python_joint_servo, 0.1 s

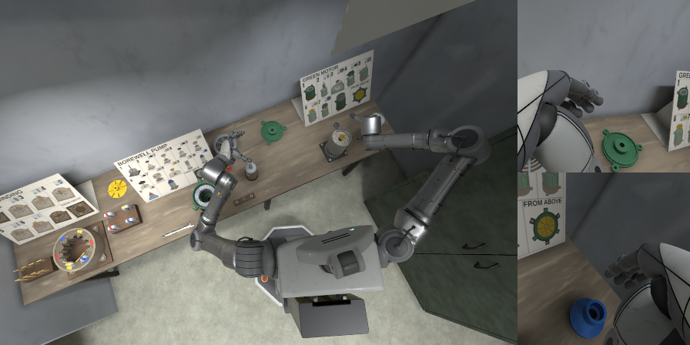R joints 104 64 -130 117 57 -66 136, 642 -352 212, -1 0 -100, 64 -77 0, 104, tips 8 -15 131, 25 118 132, 7 117 132, -11 118 129. L joints 10 36 1 139 47 -77 71, 555 240 291, 19 -74 -64, -97 -26 1, 104, tips 8 15 130, 25 -117 132, 7 -117 133, -12 -118 128. Torso joints 813. Base. Camera 97 202 1436, 28 -1 -96, -7 -100 -1
right.servo_j([1.811, 1.120, -2.267, 2.050, 0.989, -1.149, 2.366])
right.gripper.move(0.104)
right.move_thumb(0.008, -0.015, 0.131)
right.move_index(0.025, 0.118, 0.132)
right.move_middle(0.007, 0.117, 0.132)
right.move_ring(-0.011, 0.118, 0.129)
left.servo_j([0.169, 0.627, 0.021, 2.420, 0.816, -1.342, 1.233])
left.gripper.move(0.104)
left.move_thumb(0.008, 0.015, 0.130)
left.move_index(0.025, -0.117, 0.132)
left.move_middle(0.007, -0.117, 0.133)
left.move_ring(-0.012, -0.118, 0.128)
torso.move(0.813)
base.move(0.000, 0.000, 0.000)

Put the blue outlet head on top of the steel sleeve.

right.servo_j([1.679, 1.270, -2.184, 2.047, 0.753, -0.998, 2.098])
right.move_thumb(0.008, -0.016, 0.131)
left.servo_j([0.171, 0.628, 0.021, 2.420, 0.816, -1.343, 1.234])
left.move_index(0.025, -0.118, 0.132)
left.move_ring(-0.012, -0.117, 0.129)
